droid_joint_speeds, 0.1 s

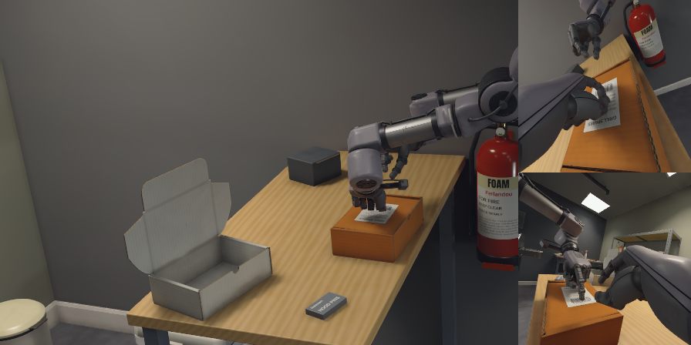R joints 7 8 72 99 -58 -74, 498 -94 985, 21 76 -62, 66 36 66, 6, tips 16 31 125, 22 61 125, 5 43 74, -11 40 66, -27 38 59. L joints 32 -8 43 41 -74 -94, 525 49 916, 1 -15 -99, -6 99 -16, 0, tips 32 -78 94, 27 -112 121, 5 -40 64, -11 -38 59, -27 -36 54. Torso joints 690. Base. Camera 399 1732 1665, 22 -92 -34, -98 -19 -11

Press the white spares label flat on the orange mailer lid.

[0.00, 0.00, 0.04, -0.01, 0.00, 0.04, 0.92, -0.009, -0.020, 0.000, -0.001, 0.019, 0.010, 0.000, 0.000, 0.000, 0.000, 0.000, 0.000, 0.000, 0.000, 0.000, -0.03, 0.00, 0.09, -0.02, -0.04, 0.04, 1.00, 0.000, 0.000, 0.000, 0.000, 0.000, 0.000, 0.000, 0.000, 0.000, 0.000, 0.000, 0.000, 0.000, 0.000, 0.000, 0.000, 0.000, 0.000, 0.00]
